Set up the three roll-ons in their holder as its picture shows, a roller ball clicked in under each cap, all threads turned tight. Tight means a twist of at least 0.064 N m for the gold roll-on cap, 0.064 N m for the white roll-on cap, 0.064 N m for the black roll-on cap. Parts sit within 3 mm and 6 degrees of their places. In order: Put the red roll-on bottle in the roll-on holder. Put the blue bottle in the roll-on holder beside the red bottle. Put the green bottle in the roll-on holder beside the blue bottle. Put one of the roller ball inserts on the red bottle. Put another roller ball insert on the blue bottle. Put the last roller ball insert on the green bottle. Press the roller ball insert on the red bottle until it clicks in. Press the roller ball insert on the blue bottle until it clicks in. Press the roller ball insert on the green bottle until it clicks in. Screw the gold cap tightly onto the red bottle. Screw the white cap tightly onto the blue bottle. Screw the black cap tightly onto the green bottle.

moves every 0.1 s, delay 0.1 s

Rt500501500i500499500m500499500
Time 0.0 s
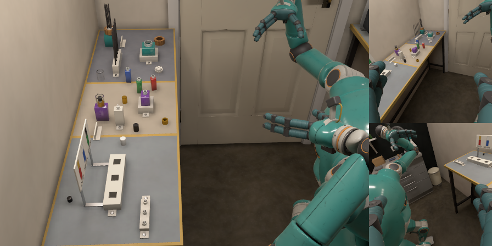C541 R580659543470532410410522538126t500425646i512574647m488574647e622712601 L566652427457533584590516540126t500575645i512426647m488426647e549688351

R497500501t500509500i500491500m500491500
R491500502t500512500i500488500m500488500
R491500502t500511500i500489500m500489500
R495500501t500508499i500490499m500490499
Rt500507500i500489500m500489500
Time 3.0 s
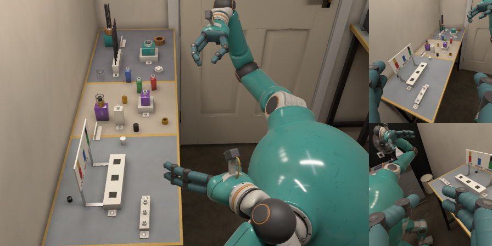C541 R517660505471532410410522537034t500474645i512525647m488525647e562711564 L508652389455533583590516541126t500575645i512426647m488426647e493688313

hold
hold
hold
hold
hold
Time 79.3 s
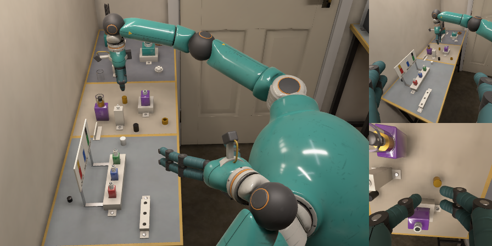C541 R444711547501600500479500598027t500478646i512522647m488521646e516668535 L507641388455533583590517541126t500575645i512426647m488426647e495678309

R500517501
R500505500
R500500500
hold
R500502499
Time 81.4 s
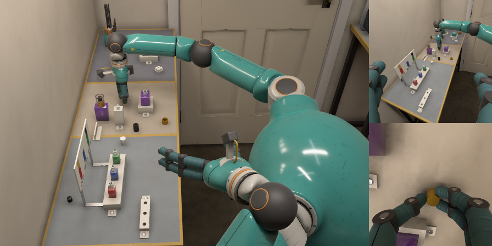C541 R443726547500600500476500597011t500486647i512515647m488515647e517675538 L507641388455533583590517541126t500575645i512426647m488426647e495678309

Rt500511494i500492496m500492496
Rt500514493i500489495m500489495
Ri500490496m500490496
hold
Rt500512495
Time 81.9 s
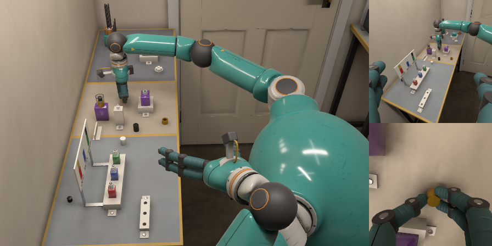C541 R443726547500600500476500597009t500488645i512514646m488514646e517675538 L507641388455533583590517541126t500575645i512426647m488426647e495678309

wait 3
R500484500
R500468500500498500500
R500454496501493500500
R500448490501488499500
R500450477500482499500
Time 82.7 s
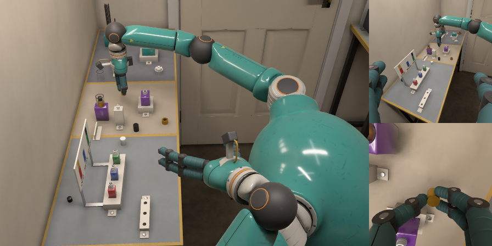C541 R444714546500600500472500596009t500488645i512514646m488514646e516669536 L507641388455533583590517541126t500575645i512426647m488426647e495678309

R501459463500478500500
R503473452500476500500
R504486445500476499500
R503495442500476499500e498493493
R503499440500476500500e495489490
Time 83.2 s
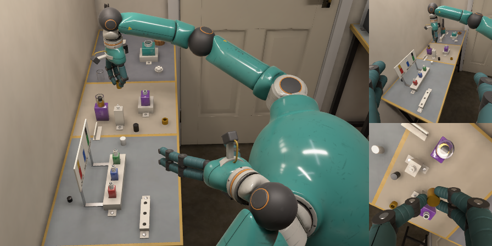C541 R445695525500600501436499577009t500488645i512514646m488514646e515660532 L507641388455533583590517541126t500575645i512426647m488426647e495678309

R503501441500476500500
R503501441500475500500
R503500441499475500500
R503500441499476500500
R503500441500476500500
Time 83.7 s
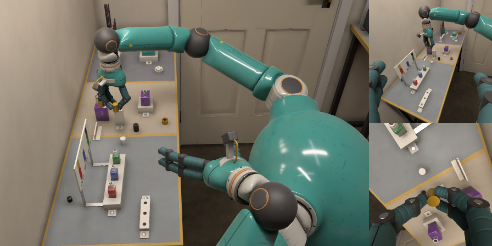C541 R446695489499600502406498535009t500488645i512514646m488514646e509657521 L507641388455533583590517541126t500575645i512426647m488426647e495678309

R503500441500476500500
R503500441500476500500
R503500441500476500500
R504501441499476500500
R504501441499478500500
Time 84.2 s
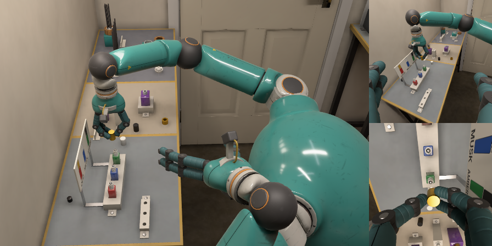C541 R448695457498600502401498490009t500488645i512514646m488514646e501657502 L507641388455533583590517541126t500575645i512426647m488426647e495678309

R503504443500482500500
R503509447500487500500
R502516463500493501500
R501521482
R501515495499500500500
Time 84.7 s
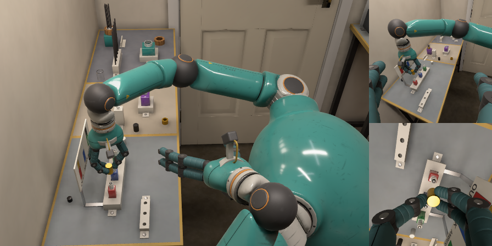C541 R449699431497600501406498465009t500488645i512514646m488514646e499658485 L507641388455533583589517541126t500575645i512426647m488426647e495678309

R500505499
R500500500500500500500
R500500500
R500501500
R499506500
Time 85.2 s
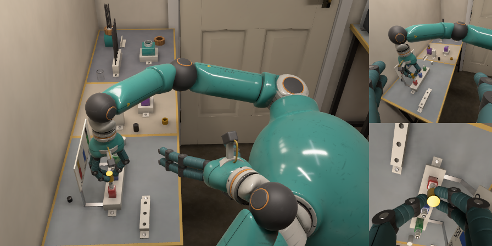C541 R449703430497600501406498465009t500488645i512514646m488514646e498660485 L507641388455533583590517541126t500575645i512426647m488426647e495678309

R499511500
R499512500
R500510500
R500508500
R500507501500502500500
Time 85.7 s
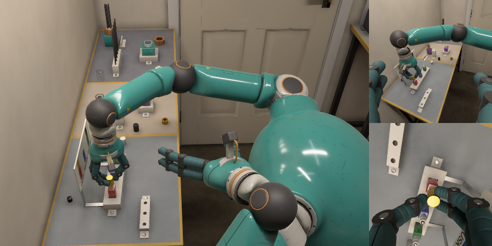C541 R449707430497600501406498465009t500488645i512514646m488514646e498663485 L507641388455533583590517541126t500575645i512426647m488426647e495678309

R500506500500513500500
R500504499500526500500
R500503498500537501500
R500502498500546501500
R500501498500550500500
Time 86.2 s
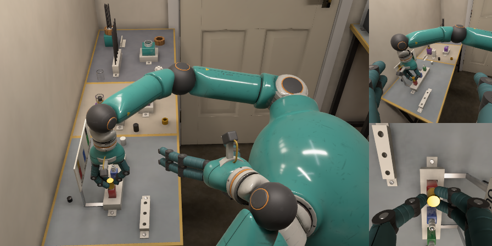C541 R449710430497600502400497500009t500488645i512514646m488514646e497664485 L507641388455533583590517541126t500575645i512426647m488426647e495678309

R499501498500551500500m500489496
R499501499501550501500e501494495
R499501499501550501500
R499501499500551500500
R498501499500551500500
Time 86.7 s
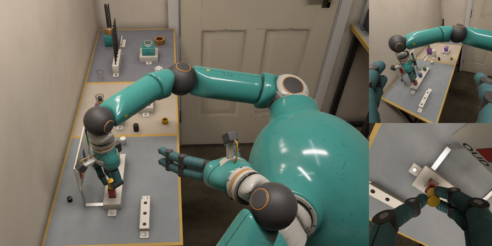C541 R449711429500600504442497581009t500488645i512513646m488514646e498662482 L507640388455533583590517541126t500575645i512426647m488426647e495678309

R498501500500550501500
R498501500500550501500
R498501500500551501500
R498501500500551500500
R499501501500551500500
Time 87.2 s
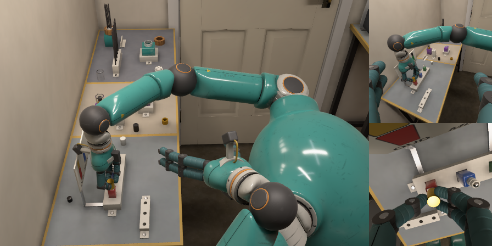C541 R448711429502600501542498591009t500488645i512513646m488514646e498662480 L507641388455533583590517541126t500575645i512426647m488426647e495678309

R499501502501550500500
R499501502501550500500
R499501501500551501500
R500501502500551501500
R500501502500550501500
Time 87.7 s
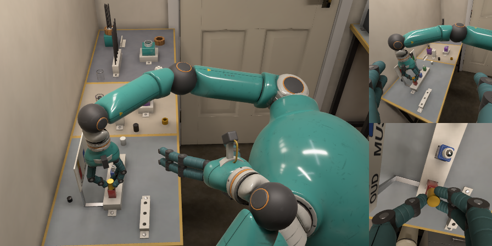C541 R447711429502600499598498518009t500488645i512513646m488514646e498661482 L507641388455533583590517541126t500575645i512426647m488426647e495678309

R500501502500550500500
R501501502500551500500
R501501502500551501500
R501501501501550501500
R501501501500551500500
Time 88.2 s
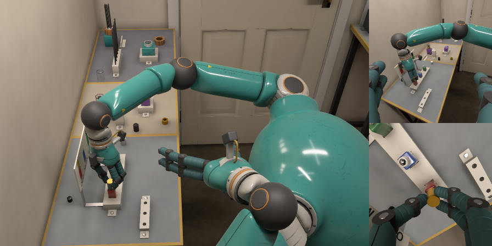C541 R447711430500600497578498438009t500488645i512513646m488514646e498659485 L507641388455533583590517541126t500575645i512426647m488426647e495678309

R502501501500551500500
R502501501500551500500
R502501500500549501500
R501500500500542501500e503491501
R501500500500533500500
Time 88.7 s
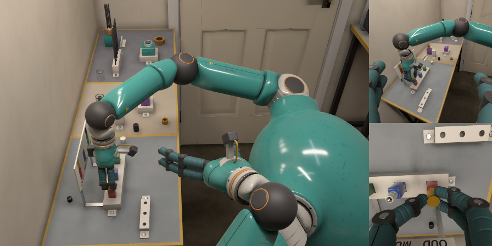C541 R448711431498600498495498400009t500488645i512513646m488514646e499656487 L507641388455533583590517541126t500575645i512426647m488426647e495678309

R500501500500518500500
R500501500500506500500
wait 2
Rt500509497i500493498m500491497
Rt500503499i500498499m500497499
Rt500499500i500501500m500501500
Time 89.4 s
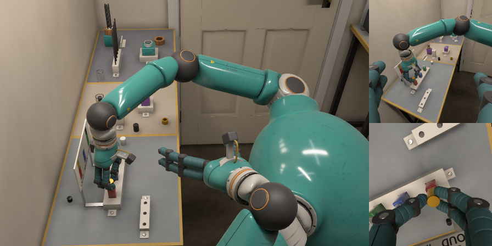C541 R448711430497600498465498407009t500488645i512513646m488514646e500654487 L507641388455533583590517541126t500575645i512426647m488426647e495678309

Rt500498500i500502500m500502500
Rt500497500i500503500m500503500
Rt500496500i500504500m500504500
Rt500493500i500506500m500506500
Rm500503500
Ri500502500m500501500
Rt500499500
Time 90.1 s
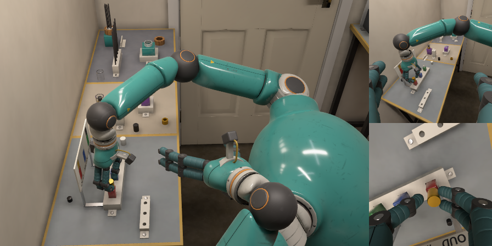C541 R448711431497600499465498406023t500480646i512520646m488521646e500654487 L507641388455533583590517541126t500575645i512426647m488426647e495678309

R500499500500498500500
R499498499501487498500
R498498498502475497500
R499499497502463498500
R499499499501454499500
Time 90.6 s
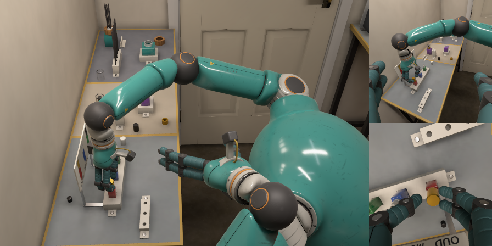C541 R448711430500600500483500401024t500479646i512520646m488520646e499655484 L507641388455533583590517541126t500575645i512426647m488426647e495678309

R500500500500450499500
R500500500499450500500
R500500500499450500500
R499500499500450499500
R499501499500450499500
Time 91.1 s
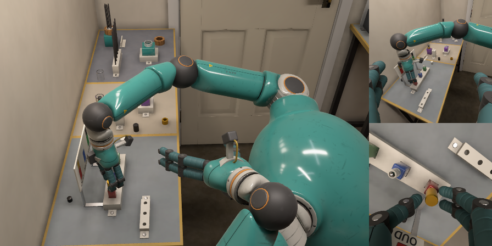C541 R448710430500600500567500426024t500479646i512520646m488520646e499658484 L507641388455533583590517541126t500575645i512426647m488426647e495678309

R500500499500450500500
R500500500500449500500
R500500499500450500500
R500500499500450499500
R500500499500450499500
